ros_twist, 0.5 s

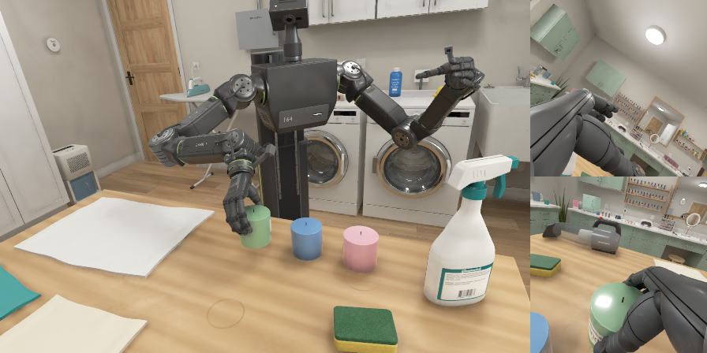R 561 -340 95, 46 24 -86, 65 -74 15, 64, tips 11 -1 105, 17 76 105, 3 76 105, -11 73 102, -23 74 92. L 578 103 369, -7 -100 0, -94 6 -33, 81, tips 13 10 103, 18 -89 104, 3 -89 105, -11 -90 102, -24 -88 86. Camera 1148 -503 467, -87 29 -40, 34 94 -8

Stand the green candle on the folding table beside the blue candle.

right_twist: {linear: {x: -0.066, y: 0.029, z: -0.081}, angular: {x: 0.00, y: 0.00, z: 0.07}}
right_gripper: {position: 0.049}
right_thumb: {thumb_x: 0.000, thumb_y: 0.000, thumb_z: 0.000}
right_index: {index_x: 0.000, index_y: 0.000, index_z: 0.000}
right_middle: {middle_x: 0.000, middle_y: 0.000, middle_z: 0.000}
right_ring: {ring_x: 0.000, ring_y: 0.000, ring_z: 0.000}
right_little: {little_x: 0.000, little_y: 0.000, little_z: 0.000}
left_twist: {linear: {x: 0.000, y: 0.000, z: 0.000}, angular: {x: 0.00, y: 0.00, z: 0.00}}
left_gripper: {position: 0.081}
left_thumb: {thumb_x: 0.000, thumb_y: 0.000, thumb_z: 0.000}
left_index: {index_x: 0.000, index_y: 0.000, index_z: 0.000}
left_middle: {middle_x: 0.000, middle_y: 0.000, middle_z: 0.000}
left_ring: {ring_x: 0.000, ring_y: 0.000, ring_z: 0.000}
left_little: {little_x: 0.000, little_y: 0.000, little_z: 0.000}
